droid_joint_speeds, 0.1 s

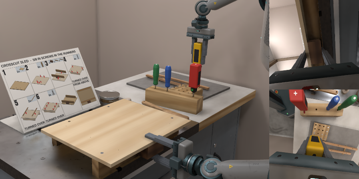R joints 51 105 -77 111 -89 62 -54, 319 -658 199, 1 2 -100, 86 -50 0, 42. L joints -23 -7 -12 98 -70 25 145, 464 -29 42, 85 -53 0, 0 0 -100, 60. Torso joints 911. Base. Camera 310 1064 624, 18 -93 -32, -98 -19 1

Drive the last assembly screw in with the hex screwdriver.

[-0.04, -0.05, -0.05, -0.03, -0.04, -0.09, 0.01, 0.75, 0.00, 0.00, 0.00, 0.00, 0.00, 0.00, 0.00, 0.84, 0.000, 0.000, 0.000, 0.00]
